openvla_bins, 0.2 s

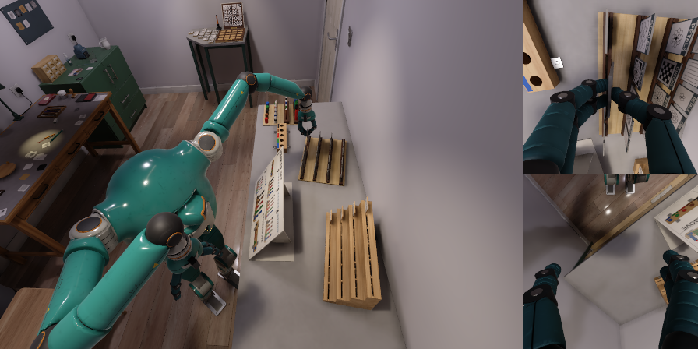R -174 264 685, 9 65 75, 61 -63 47, 126, tips 0 -75 146, 12 74 147, -12 74 147. L 249 -228 1371, 19 66 72, 95 6 -30, 0, tips 0 6 144, 12 -7 146, -12 -7 146. Base. Camera 1041, -8 -65 -76

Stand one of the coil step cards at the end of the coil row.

128 128 128 128 128 128 255 128 128 128 128 128 128 128 128 128 125 115 103 128 128 128 0 128 128 128 128 128 128 128 128 128 128 128 128
